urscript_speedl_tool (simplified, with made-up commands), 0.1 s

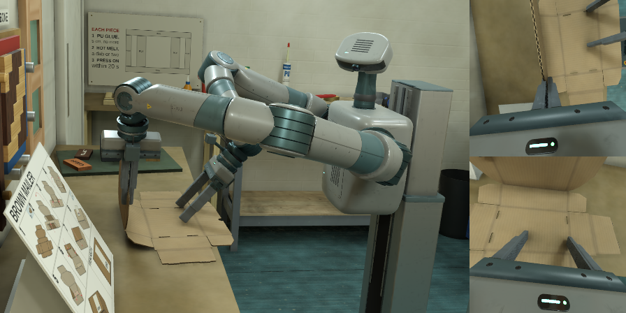R -108 532 1464, -64 76 -12, -18 0 98, 103. L -227 442 1276, -9 97 22, 97 3 25, 3. Base. Camera 551, 2 25 97, 100 -6 0

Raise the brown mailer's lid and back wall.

right: speedl(in_tool([-0.001, 0.001, -0.004, 0.00, 0.00, 0.00]), a=5)
right: rq_move(48)
left: speedl(in_tool([0.004, 0.198, -0.036, 0.36, 0.03, 0.04]), a=5)
left: rq_move(255)
set_base([0.000, 0.000, 0.00])
